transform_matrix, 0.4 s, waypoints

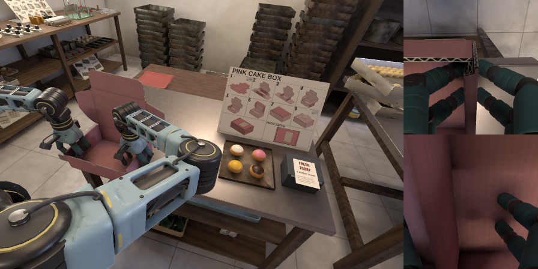R 460 -95 867, 0 3 -100, 3 100 3, 56, tips 19 -36 131, 19 36 131, -19 37 131, -19 -36 131. L 413 112 887, 0 0 -100, 2 100 0, 3, tips 19 10 128, 19 -9 128, -19 -9 128, -19 10 129. Base. Camera 44 -416 1447, 74 15 -66, 26 -96 8
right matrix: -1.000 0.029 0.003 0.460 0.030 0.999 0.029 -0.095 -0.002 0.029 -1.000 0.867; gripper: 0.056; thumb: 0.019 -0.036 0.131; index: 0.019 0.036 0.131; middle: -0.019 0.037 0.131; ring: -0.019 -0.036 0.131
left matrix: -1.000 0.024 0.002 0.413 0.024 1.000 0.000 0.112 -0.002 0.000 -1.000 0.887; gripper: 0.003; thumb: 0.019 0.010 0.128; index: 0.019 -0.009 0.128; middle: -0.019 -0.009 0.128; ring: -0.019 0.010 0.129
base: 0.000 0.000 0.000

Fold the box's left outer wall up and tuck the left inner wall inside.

right matrix: -1.000 0.029 -0.002 0.459 0.029 1.000 0.006 -0.097 0.003 0.006 -1.000 0.860; gripper: 0.040; thumb: 0.019 -0.035 0.132; index: 0.019 0.028 0.131; middle: -0.019 0.037 0.132; ring: -0.019 -0.035 0.131
left matrix: -1.000 0.025 0.001 0.413 0.025 1.000 0.001 0.113 -0.001 0.001 -1.000 0.879; gripper: 0.000; thumb: 0.019 0.008 0.128; index: 0.019 -0.003 0.126; middle: -0.019 -0.003 0.126; ring: -0.019 0.002 0.125
